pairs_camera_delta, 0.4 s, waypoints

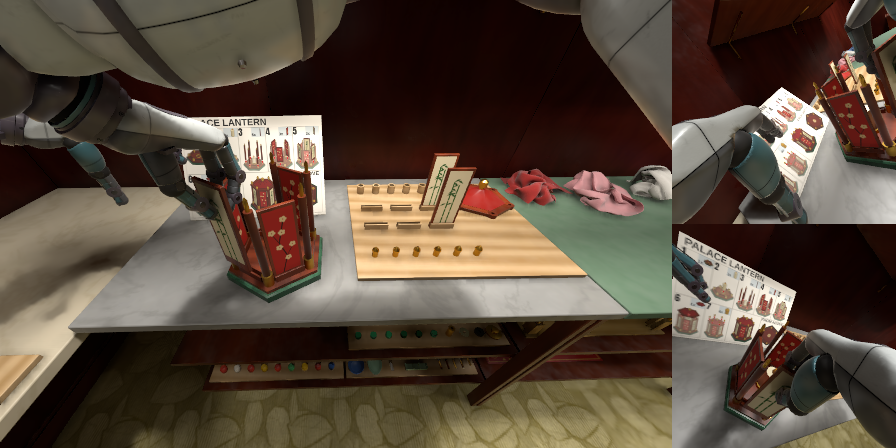R -195 -31 362, 4 75 66, 49 -59 64, 3, tips 21 46 152, 34 69 154, 9 69 154. L -408 -105 492, 24 57 79, -65 70 -31, 119, tips 22 14 152, 30 -130 154, 6 -130 154. Base. Head -1 39. Camera 432, 0 -78 -63

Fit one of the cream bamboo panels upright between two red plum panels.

R: position x=+1 y=+12 z=+13 rotation rx=+0.3 ry=-0.3 rz=+0.1 grip=-2 thumb thumb_x=+1 thumb_y=+10 thumb_z=-3 index index_x=-1 index_y=-5 index_z=-2 middle middle_x=+0 middle_y=-4 middle_z=-2 | L: position x=+0 y=+0 z=+0 rotation rx=-0.1 ry=+0.0 rz=-0.1 | base forward=+0 left=+0 turn_left=+0.0 | head pan=-0.3 tilt=+0.0
